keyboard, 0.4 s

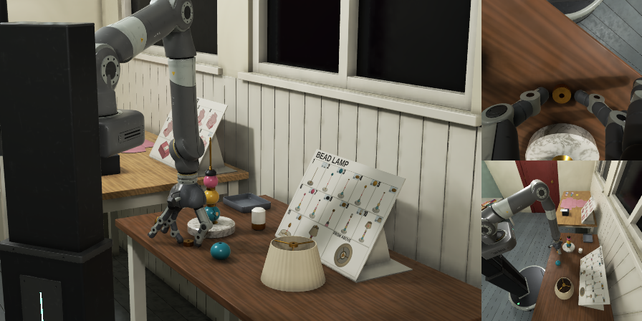R -158 726 2100, 0 100 0, -87 0 49, 41, tips 0 -33 175, 30 114 166, 0 31 177, -30 109 169. Base. Camera 749, 0 23 97, 100 0 0

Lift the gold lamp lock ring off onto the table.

> r25 w1 i1 z13 thumb 0 -2 1 index 0 4 -4 middle 0 2 0 ring 0 10 -7
